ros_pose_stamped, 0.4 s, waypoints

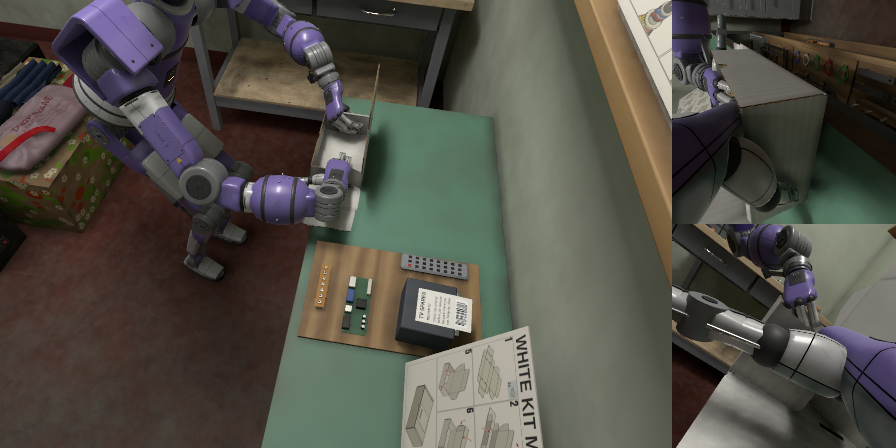R 529 -15 746, -7 46 -88, -17 87 47, 89, tips 122 2 32, 20 104 124, 5 107 125, -12 107 121. L 517 171 790, 77 19 -61, -11 98 16, 9, tips 14 -32 125, 21 -57 125, 4 -55 125, -12 -52 121. Base. Camera 792 -788 1674, -18 56 -81, 93 37 5
right_pose: {position: {x: 0.5293, y: -0.0149, z: 0.7461}, orientation: {x: 0.092, y: -0.966, z: -0.240, w: 0.016}}
right_gripper: {position: 0.0888}
right_thumb: {thumb_x: 0.1222, thumb_y: 0.0017, thumb_z: 0.0323}
right_index: {index_x: 0.0204, index_y: 0.1044, index_z: 0.1245}
right_middle: {middle_x: 0.0047, middle_y: 0.1068, middle_z: 0.1249}
right_ring: {ring_x: -0.0117, ring_y: 0.1071, ring_z: 0.1212}
left_pose: {position: {x: 0.5167, y: 0.1711, z: 0.7897}, orientation: {x: -0.015, y: 0.898, z: 0.099, w: 0.430}}
left_gripper: {position: 0.0087}
left_thumb: {thumb_x: 0.0135, thumb_y: -0.0324, thumb_z: 0.1250}
left_index: {index_x: 0.0213, index_y: -0.0569, index_z: 0.1251}
left_middle: {middle_x: 0.0039, middle_y: -0.0553, middle_z: 0.1251}
left_ring: {ring_x: -0.0124, ring_y: -0.0522, ring_z: 0.1214}
base: {forward: 0.0000, left: 0.0000, turn_left: 0.000}

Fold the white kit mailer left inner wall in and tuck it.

right_pose: {position: {x: 0.5287, y: -0.0148, z: 0.7364}, orientation: {x: 0.092, y: -0.968, z: -0.232, w: 0.021}}
right_gripper: {position: 0.0739}
right_thumb: {thumb_x: 0.1222, thumb_y: 0.0004, thumb_z: 0.0316}
right_index: {index_x: 0.0210, index_y: 0.0985, index_z: 0.1262}
right_middle: {middle_x: 0.0049, middle_y: 0.1040, middle_z: 0.1254}
right_ring: {ring_x: -0.0117, ring_y: 0.1068, ring_z: 0.1213}
left_pose: {position: {x: 0.5230, y: 0.1761, z: 0.7940}, orientation: {x: -0.006, y: 0.883, z: 0.100, w: 0.459}}
left_gripper: {position: 0.0000}
left_thumb: {thumb_x: 0.0155, thumb_y: -0.0424, thumb_z: 0.1220}
left_index: {index_x: 0.0203, index_y: -0.0554, index_z: 0.1241}
left_middle: {middle_x: 0.0039, middle_y: -0.0545, middle_z: 0.1245}
